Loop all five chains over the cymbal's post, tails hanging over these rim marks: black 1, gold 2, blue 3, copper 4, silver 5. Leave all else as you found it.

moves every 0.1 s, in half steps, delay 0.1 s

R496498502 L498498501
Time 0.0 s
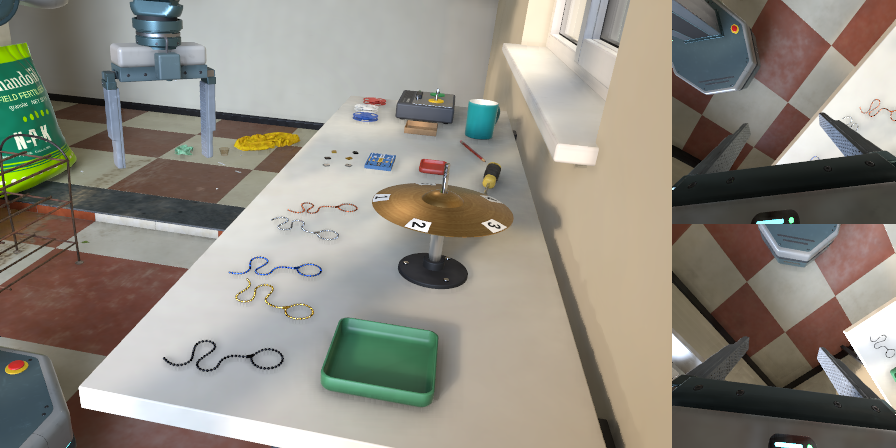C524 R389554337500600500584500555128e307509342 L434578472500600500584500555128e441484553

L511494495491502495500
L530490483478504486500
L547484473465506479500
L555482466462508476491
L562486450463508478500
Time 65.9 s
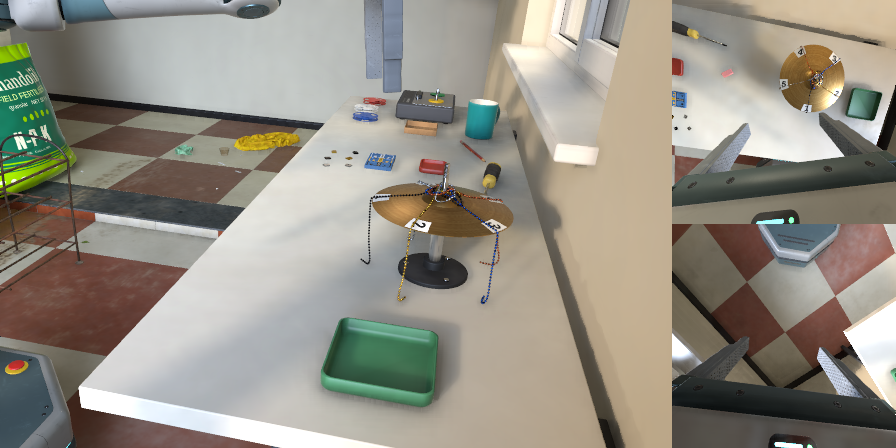C524 R389554337499600500584500555128e307509342 L516542468510599497511496401128e458512528

hold
hold
hold
hold
hold
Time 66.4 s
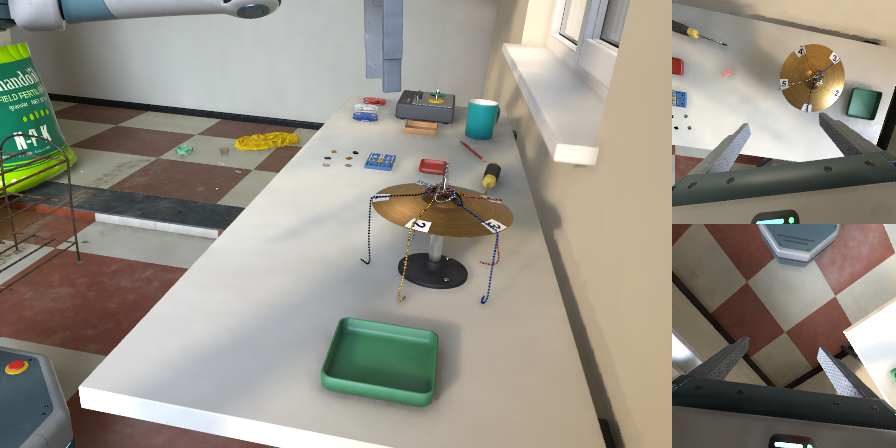C524 R389554337500600500583501555128e307509342 L516542468509599497511496401128e458512528

hold
hold
hold
hold
hold
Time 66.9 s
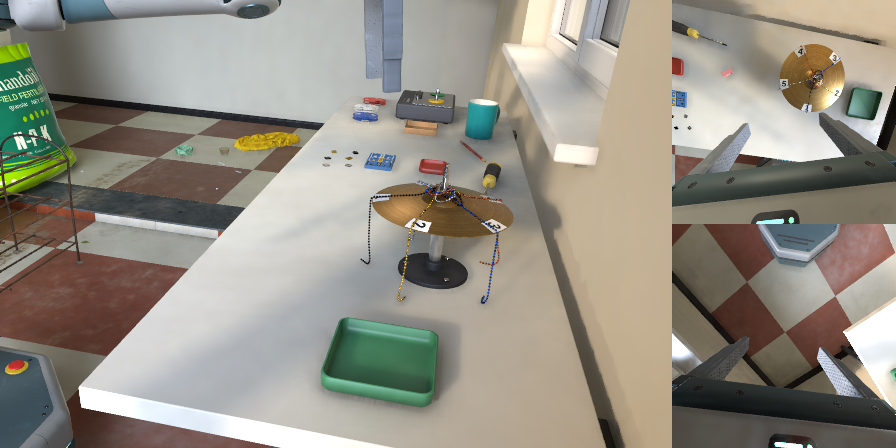C524 R389554337500600500584501555128e307509342 L516542468509599497511496401128e458512528

done
